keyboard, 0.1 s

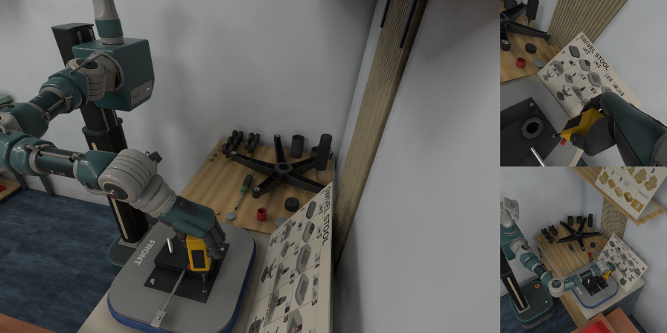R -99 480 393, 0 100 -3, 100 0 8, 36, tips 20 22 124, 20 73 125, 4 73 126, -13 71 121, -28 87 110. Base. Camera 1429, 1 57 82, 100 -2 0

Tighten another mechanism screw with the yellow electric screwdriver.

> a1 r1 q3 x15
